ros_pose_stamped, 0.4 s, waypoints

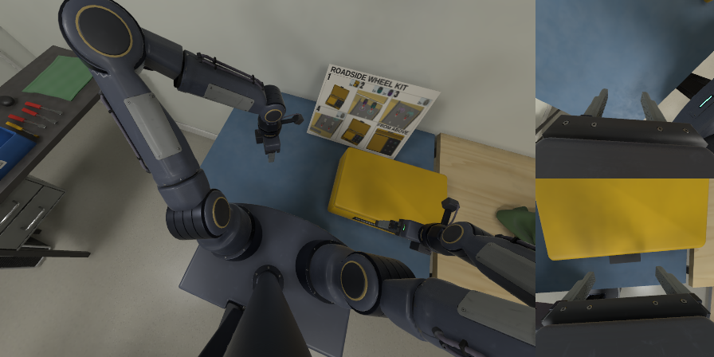R 248 -338 180, 26 1 -97, 0 -100 -1, 110. L 364 141 196, 0 0 -100, -87 -50 0, 60. Base. Head 21 67. Camera 26 20 786, 37 14 -92, 35 -94 0
right_pose: {position: {x: 0.2481, y: -0.3383, z: 0.1805}, orientation: {x: -0.991, y: -0.001, z: -0.131, w: 0.004}}
right_gripper: {position: 0.1098}
left_pose: {position: {x: 0.3639, y: 0.1405, z: 0.1958}, orientation: {x: -0.866, y: 0.500, z: 0.000, w: 0.001}}
left_gripper: {position: 0.0599}
base: {forward: 0.0000, left: 0.0000, turn_left: 0.000}
head: {pan: 0.359, tilt: 1.168}

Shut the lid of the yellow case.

right_pose: {position: {x: 0.2420, y: -0.3390, z: 0.2049}, orientation: {x: -0.992, y: 0.001, z: -0.128, w: 0.001}}
left_pose: {position: {x: 0.3641, y: 0.1408, z: 0.1957}, orientation: {x: -0.866, y: 0.500, z: 0.000, w: 0.001}}
